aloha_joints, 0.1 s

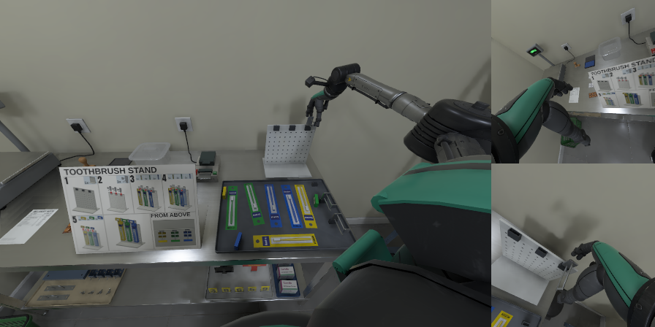R joints 87 76 -79 59 -103 61 -167, 511 -660 296, -1 0 -100, 87 -48 -1, 85, tips 15 -3 125, 24 97 126, 6 96 125, -10 42 63, -22 40 57. L joints 78 58 -35 107 70 -106 34, 459 292 485, 0 1 -100, -100 0 0, 96, tips 15 12 123, 21 -106 124, 4 -106 125, -13 -107 122, -28 -104 102. Torso joints 433. Base. Head -31 39. Camera 75 -45 604, 66 -41 -63, -52 -85 0
[1.367, 1.020, -0.616, 1.869, 1.218, -1.852, 0.592, 1.00, 0.015, 0.012, 0.123, 0.021, -0.106, 0.124, 0.004, -0.106, 0.125, -0.013, -0.107, 0.122, -0.028, -0.104, 0.102, 1.515, 1.320, -1.377, 1.023, -1.800, 1.057, -2.910, 0.88, 0.015, -0.003, 0.125, 0.024, 0.097, 0.126, 0.006, 0.096, 0.125, -0.010, 0.042, 0.063, -0.022, 0.040, 0.057, 0.433, 0.000, 0.000, 0.000, -0.548, 0.680]

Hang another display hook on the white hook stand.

[1.367, 1.021, -0.616, 1.869, 1.219, -1.851, 0.592, 1.00, 0.015, 0.012, 0.123, 0.021, -0.106, 0.124, 0.004, -0.106, 0.125, -0.013, -0.107, 0.122, -0.028, -0.104, 0.102, 1.546, 1.320, -1.360, 1.028, -1.815, 1.102, -2.916, 0.89, 0.015, -0.004, 0.125, 0.024, 0.097, 0.126, 0.006, 0.096, 0.125, -0.010, 0.041, 0.064, -0.022, 0.040, 0.057, 0.433, 0.000, 0.000, 0.000, -0.548, 0.680]
